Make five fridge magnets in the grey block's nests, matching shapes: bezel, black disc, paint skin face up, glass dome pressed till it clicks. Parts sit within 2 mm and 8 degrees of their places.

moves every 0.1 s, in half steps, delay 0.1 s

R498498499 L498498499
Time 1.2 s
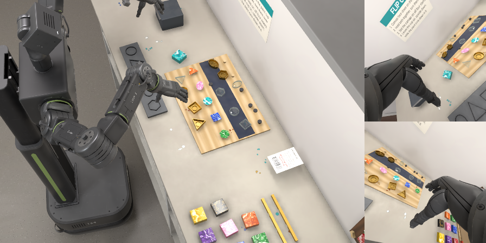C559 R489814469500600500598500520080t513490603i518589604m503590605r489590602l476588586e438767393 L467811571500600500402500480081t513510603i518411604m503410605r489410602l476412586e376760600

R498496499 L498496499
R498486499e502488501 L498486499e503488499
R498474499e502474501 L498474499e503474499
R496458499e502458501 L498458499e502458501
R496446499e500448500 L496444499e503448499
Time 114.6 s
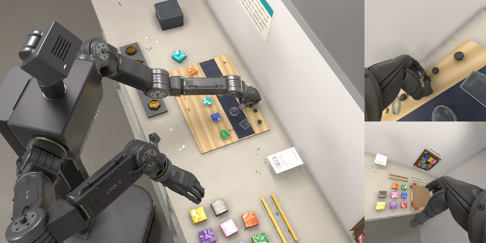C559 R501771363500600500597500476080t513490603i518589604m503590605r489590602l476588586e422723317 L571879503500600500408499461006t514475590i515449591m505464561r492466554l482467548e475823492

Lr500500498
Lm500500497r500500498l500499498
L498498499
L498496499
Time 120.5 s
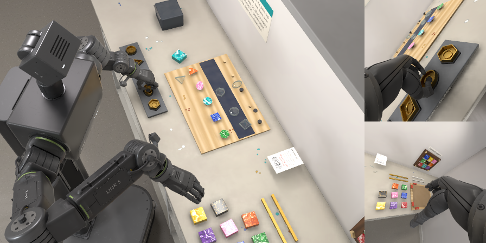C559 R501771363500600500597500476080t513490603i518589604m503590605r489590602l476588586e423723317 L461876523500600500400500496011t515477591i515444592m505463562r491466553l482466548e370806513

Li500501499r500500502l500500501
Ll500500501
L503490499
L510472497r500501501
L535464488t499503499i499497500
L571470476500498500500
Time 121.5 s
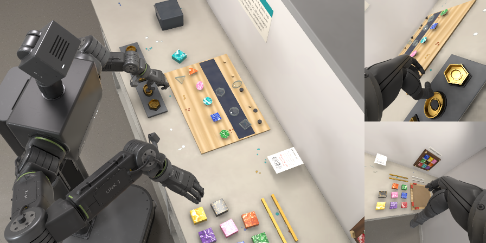C559 R501771363500600500597500476080t513490603i518589604m503590605r489590602l476588586e423723317 L475871518500600500400500495014t514479590i514442591m505463562r491467556l482467550e379817513

L634496453
L634496453501494498500
L632496452e637560473
L632496452501494498500
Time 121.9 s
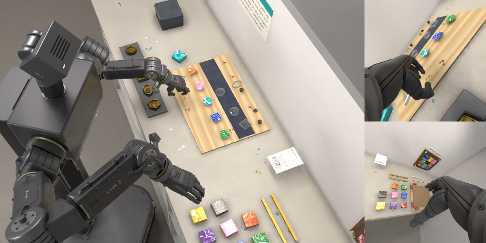C559 R501771363500600500597500476080t513490603i518589604m503590605r489590602l476588586e423723317 L500871510499600500400499491014t514479590i514442591m505463562r491467556l482467550e405833511

L632496452
L632496452500494500500
L631498454
L633498455501494498500
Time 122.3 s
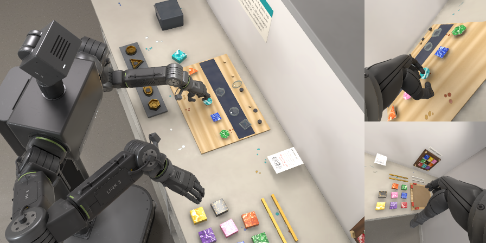C559 R501771363500600500597500476080t513490603i518589604m503590605r489590602l476588586e423723317 L521871502499600500401499488014t514479590i514442591m505463562r491467556l482467550e427838505

L633498455501494498500
L632496452
L632496452501496498500
L632496452501496498500
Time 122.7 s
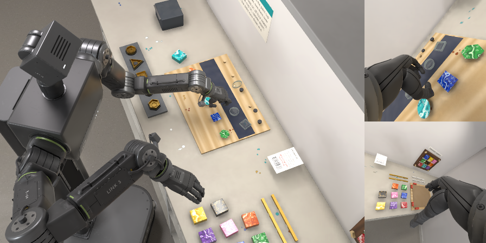C559 R501771363500600500597500476080t513490603i518589604m503590605r489590602l476588586e422723317 L543871495499600500401499486014t514479590i514442591m505463562r491467556l482467550e448837498

L632498452499494497500
L632498452499494497500
L626502452
L617506457501496498500
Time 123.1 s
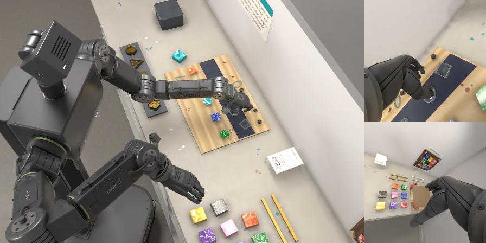C559 R501771363500600500597500476080t513490603i518589604m503590605r489590602l476588586e422723317 L562871488499600500401499483014t514479590i514442591m505463562r491467556l482467550e464831492

L590516466501496498500
L556526477
L527528487
hold
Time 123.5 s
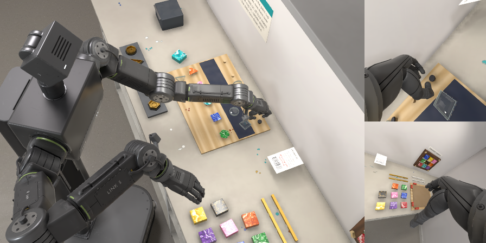C559 R501771363500600500597500476080t513490603i518589604m503590605r489590602l476588586e422723317 L578873482499600500402499481014t514479590i514442591m505463562r491467556l482467550e481819484

hold
hold
hold
hold
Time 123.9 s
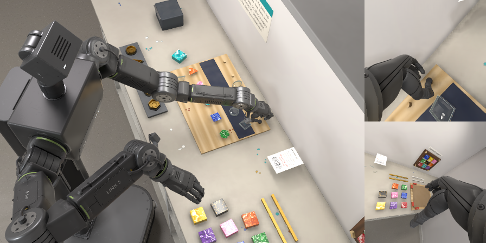C559 R501771363500600500597500476080t513490603i518589604m503590605r489590602l476588586e422723317 L579876482500600500402500480014t514479590i514442591m505463562r491467556l482467550e483817483

L497500501
hold
hold
hold
hold
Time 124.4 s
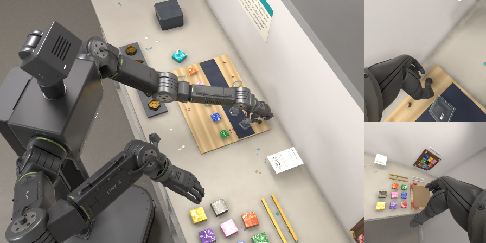C559 R501771363500600500597500476080t513490603i518589604m503590605r489590602l476588586e422723317 L580876482500600500402500480014t514479590i514442591m505463562r491467556l482467550e483817483

hold
L496496500
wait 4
L497504501
L497510501
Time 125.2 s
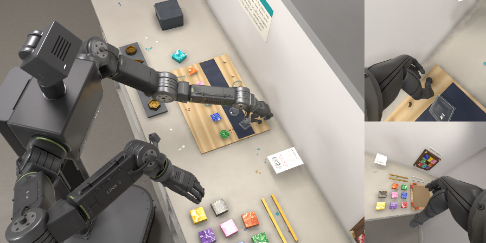C559 R501771363500600500597500476080t513490603i518589604m503590605r489590602l476588586e422723317 L579876482500600500402500480014t514479590i514442591m505463562r491467556l482467550e483818483

L497514501
L497512501t500498500i500503500
L496510500t501495500i501505500
hold
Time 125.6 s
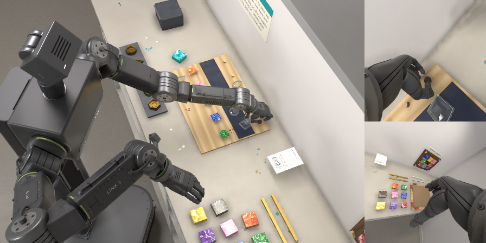C559 R501771363500600500597500476080t513490603i518589604m503590605r489590602l476588586e422723317 L579878482500600500402500480013t514479590i514442591m505463562r491467556l482467550e483817483

Lt500497500i500505500
Li500505500
Lt500499500i501505500
Lt500501500i500501500
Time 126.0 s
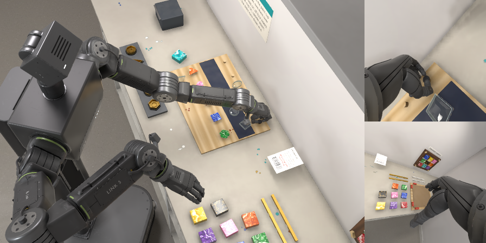C559 R501771363500600500597500476080t513490603i518589604m503590605r489590602l476588586e422723317 L579879482500600500402500480006t515474590i515448592m505463562r491467556l482467550e483817483

Lt500499499i500502499m500500499r500500499
Lt500498498i500502498m500500497r500500497l501500498
Lt501496498i501504498
L497498501m500500497l501500498
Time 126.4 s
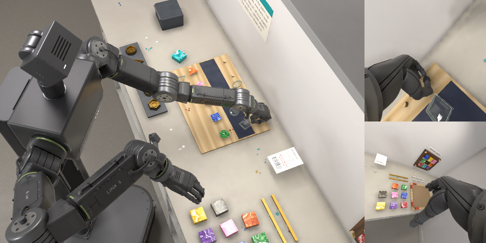C559 R501771363500600500597500476080t513490603i518589604m503590605r489590602l476588586e422723317 L579879482500600500402500480006t514475590i515449592m505463561r492467555l482467549e483817483

Lt500497499m500500497r500500498l500500498
Lr500500498
Lm500500498l500499498
L497496501
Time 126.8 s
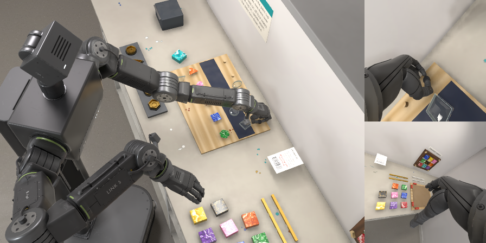C559 R501771363500600500597500476080t513490603i518589604m503590605r489590602l476588586e422723317 L579879482500600500402500480006t515475590i515449592m505463557r492467552l482467547e483817483

L497494501r500499499
L497492501
L494480500
L489462502
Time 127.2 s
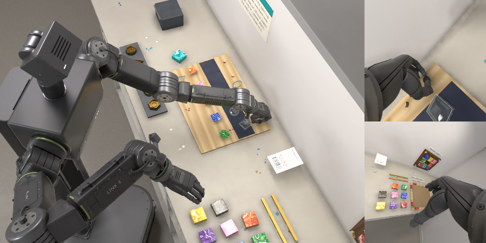C559 R501771363500600500597500476080t513490603i518589604m503590605r489590602l476588586e422723317 L579878482500600500402500480006t515475590i515449592m505463556r492466551l482466546e483817483

L466452506498502499500
L430454516498506499500r500499499l500499499
L393468523500510500500
L367480528500514500500
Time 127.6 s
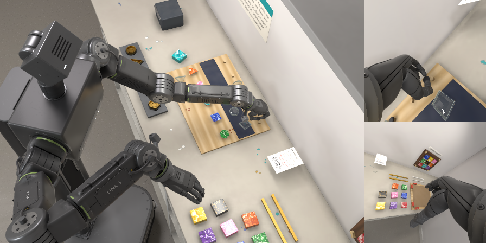C559 R501771363500600500597500476080t513490603i518589604m503590605r489590602l476588586e422723317 L573872483500600500402500482006t515475590i515449592m505463556r492465550l482466545e473826487

L354490530500516500500
L349496530499516502500
L347498529499514502500
L349500530499514502500
